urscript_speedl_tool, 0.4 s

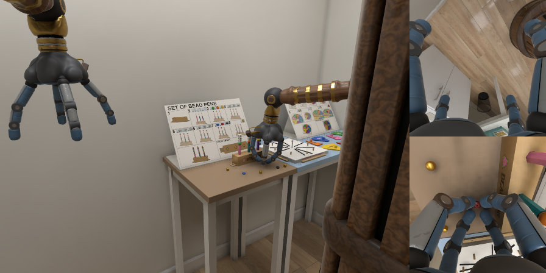R 256 400 976, -7 99 14, 29 -11 95, 19, tips 0 -19 179, 20 0 179, 0 20 179, -20 0 179. L -359 135 587, 0 100 0, 79 0 62, 195, tips 0 110 179, 110 0 179, 0 -110 179, -110 0 179. Base. Camera 1225, -1 28 96, 100 2 0

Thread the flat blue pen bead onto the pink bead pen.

speedl(in_tool([-0.002, -0.002, 0.016, 0.00, 0.00, 0.00]), a=5) # right
rq_move(237) # right
set_thumb([0.000, 0.011, -0.002]) # right
set_index([-0.010, 0.000, 0.000]) # right
set_middle([0.000, -0.009, 0.000]) # right
set_ring([0.010, 0.001, -0.001]) # right
speedl(in_tool([-0.001, 0.000, 0.000, 0.00, 0.00, 0.00]), a=5) # left
rq_move(0) # left
set_thumb([0.000, 0.000, 0.000]) # left
set_index([0.000, 0.000, 0.000]) # left
set_middle([0.000, 0.000, 0.000]) # left
set_ring([0.000, 0.000, 0.000]) # left
set_base([0.000, 0.000, 0.000])
